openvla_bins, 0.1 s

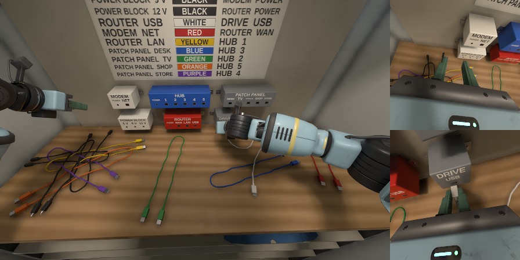R 139 -8 648, 0 1 100, 100 1 0, 15. L -394 -79 466, 5 -1 100, 100 7 -5, 34. Base. Head 0 40. Camera 481, 0 -77 -64

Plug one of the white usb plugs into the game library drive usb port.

128 128 128 127 128 128 0 128 128 128 128 128 128 79 128 128 128 128 128
